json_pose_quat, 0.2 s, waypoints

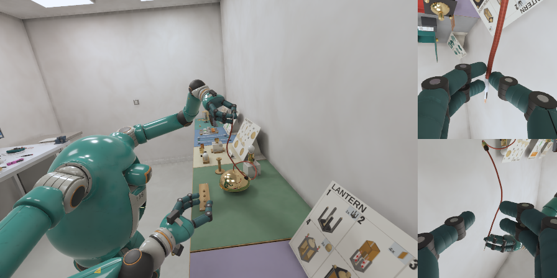R 421 -263 298, 57 82 -1, -82 57 1, 28, tips 0 -23 146, 12 22 147, -12 22 147. L 549 -93 512, 47 -77 -43, 88 45 17, 2, tips 0 10 146, 12 -9 148, -12 -10 146. Base. Camera 453 -738 643, 1 95 -30, 99 -5 -10
{"right": {"position": [0.421, -0.263, 0.298], "rotation": [0.623, -0.323, 0.631, 0.329], "gripper": 0.028, "thumb": [0.000, -0.023, 0.146], "index": [0.012, 0.022, 0.147], "middle": [-0.012, 0.022, 0.147]}, "left": {"position": [0.549, -0.093, 0.512], "rotation": [0.487, 0.480, 0.698, -0.215], "gripper": 0.002, "thumb": [0.000, 0.010, 0.146], "index": [0.012, -0.009, 0.148], "middle": [-0.012, -0.010, 0.146]}, "base": [0.000, 0.000, 0.000]}

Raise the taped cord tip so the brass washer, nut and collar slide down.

{"left": {"position": [0.546, -0.077, 0.555], "rotation": [0.508, 0.465, 0.691, -0.218], "gripper": 0.000, "thumb": [0.000, 0.005, 0.144], "index": [0.012, -0.001, 0.145], "middle": [-0.012, -0.007, 0.145]}}
